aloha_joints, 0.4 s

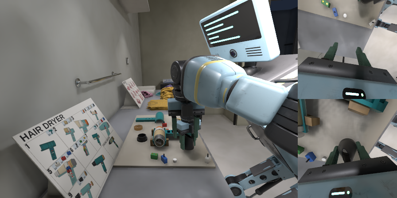R joints 134 -2 -99 95 -80 80 -32, 411 97 42, -1 1 -100, -80 -60 0, 53. L joints 151 59 -94 119 -68 100 -21, 428 270 184, -1 0 -100, -99 -13 1, 58. Torso joints 290. Base. Camera 441 748 424, 21 -95 -23, -98 -21 -5
[2.636, 1.028, -1.644, 2.075, -1.192, 1.738, -0.369, 0.52, 2.347, -0.038, -1.726, 1.651, -1.400, 1.389, -0.560, 0.48, 0.290, 0.000, 0.000, 0.000]

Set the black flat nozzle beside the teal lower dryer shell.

[2.635, 1.028, -1.644, 2.075, -1.192, 1.738, -0.370, 0.52, 2.335, -0.039, -1.736, 1.651, -1.413, 1.378, -0.557, 0.38, 0.290, 0.000, 0.000, 0.000]
